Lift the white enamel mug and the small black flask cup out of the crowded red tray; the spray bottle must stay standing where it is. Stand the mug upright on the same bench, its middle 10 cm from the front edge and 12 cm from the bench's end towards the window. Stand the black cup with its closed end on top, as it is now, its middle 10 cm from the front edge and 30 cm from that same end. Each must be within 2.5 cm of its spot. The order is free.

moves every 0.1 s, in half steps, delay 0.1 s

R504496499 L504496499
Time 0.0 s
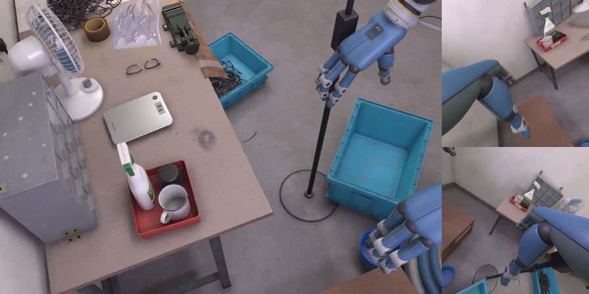C556 R580735448500600500406500466154t526483696i537667699m507668700r478668694e652580422 L586724334500600500594500534154t526517696i537333698m507332700r478331694e678598271

Ri499500500m500497500
R502496500i496500500m500469498r500484502
Ri493500499m501430477r500434490
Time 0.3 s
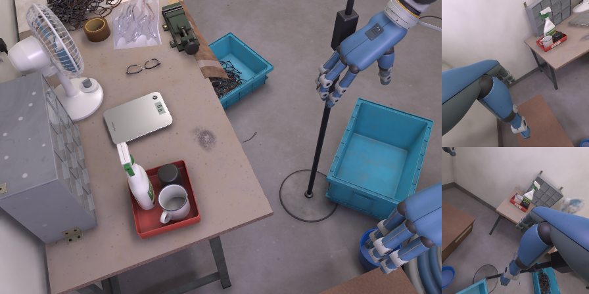C556 R580735448500600500406500466154t526483696i537667699m507667700r478668694e652580422 L586724334500600500594500534154t526517696i537333698m507332700r478331694e678598271

Ri492500499m503415440r502407454 L502498498
Ri494501499m503439433r504421417
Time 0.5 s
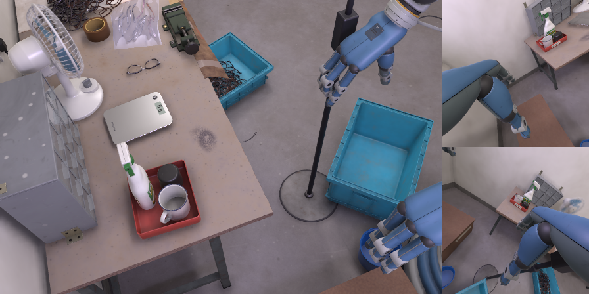C556 R580735448500600500406500466140t526483696i533666698m507631695r478642695e652580422 L586724334500600500594500534154t526517696i537333698m507332700r478331694e679598271

Rm503475453r504464427
hold
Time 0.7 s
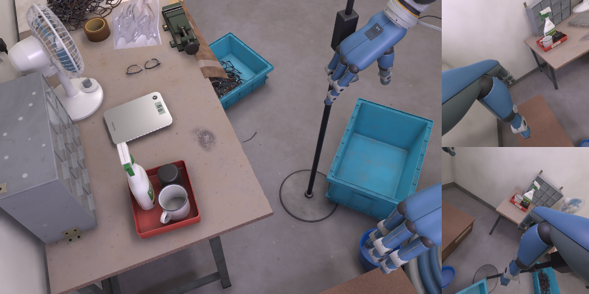C556 R580735448500600500406500467113t526483696i528667697m509576644r480571646e652580422 L586724334500600500594500534154t526517696i537333698m507332700r478331694e678598271

Rm500498490r500500489
Rm500500493
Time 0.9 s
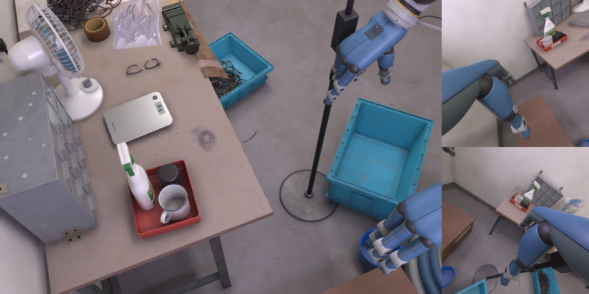C556 R580735448500600500406500466111t527482696i527668697m511571627r482564609e652580422 L586724333500600500594500534154t526517696i537333698m507332700r478331694e678598271

Rm500500495
hold
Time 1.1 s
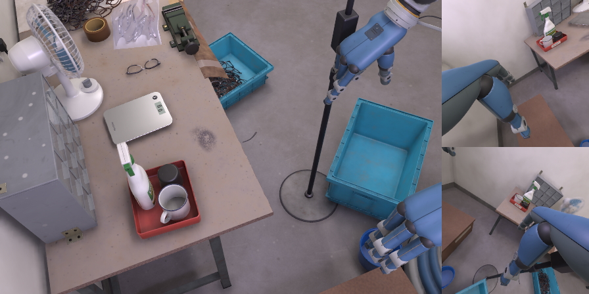C556 R580735448500600500406500466111t526482696i527668697m510570622r482564607e652580422 L586724333500600500594500534154t526517696i537333698m507332700r478331694e678598271

hold
R496498472497508503500t500508502i499484503
R487498443491516504500t500511502i499480503
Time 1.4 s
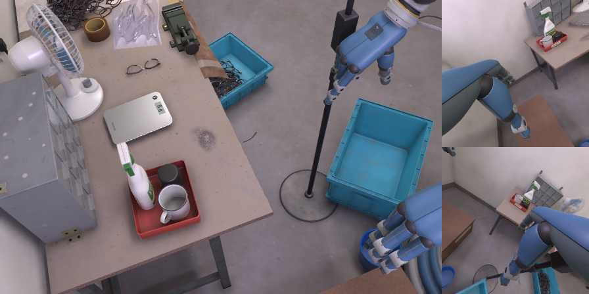C556 R580735448500600500406500466111t526482696i527668697m511570620r481564607e652580422 L586724333500600500594500534154t526517696i537333698m507332700r478331694e678598271

R469498411487526507500t500511501i500483501
R453496394483532508500t500512500i500490500
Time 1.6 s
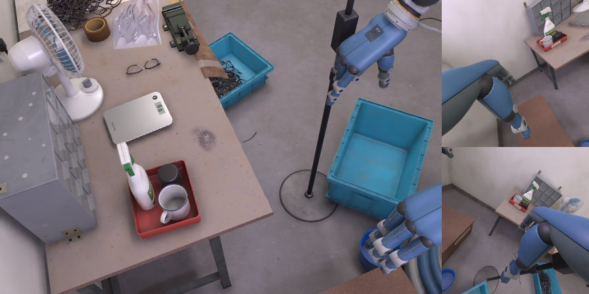C556 R578736443499600497404498471093t527492698i526650700m511570620r481564607e652580418 L586724334500600500594500534154t526517696i537333698m507332700r478331694e678598271

R434498392481536508500t500510500i500492500
R417496398481536508500t500511500i500495500e474534416
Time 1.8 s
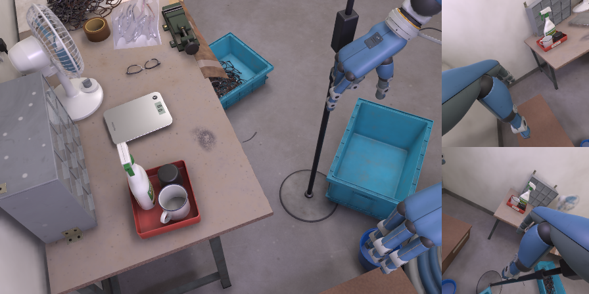C556 R575736436497600494402496478086t527496698i527646700m511570620r481564607e652581414 L586724333500600500594500534154t526517696i537333698m507332700r478331694e678598271

R398496415482534510500t500510500i500497500e465538428
R385494428484530510500t500505500i500496500m500500498r500501498e458542444
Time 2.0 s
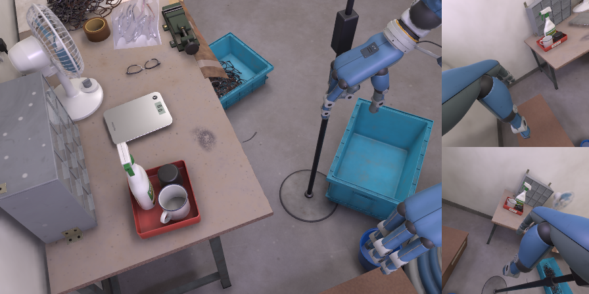C556 R569736427495599489401493489077t527503698i526641700m511570620r481564607e652583407 L586724333500600500594500534154t526517696i537333698m507332700r478331694e678598271

R374494443484526510500t500501500i500499500m500500499r500501500e451542466
R368492452486524509500t500504500i500496500r500500499e446544478
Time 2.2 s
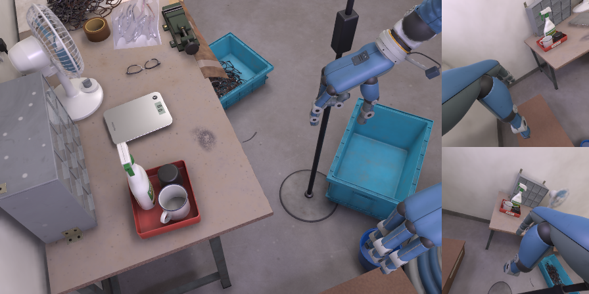C556 R560736421492599485400492499071t527509698i526640700m511570620r481564606e649585402 L586724333500600500594500534154t526517696i537333698m507332700r478331694e678598272

R366492461486524509500t500513500i501488500m500500496r500500496 L504496499
R364490463488524511500t500502500i500499500m500500501r500499500
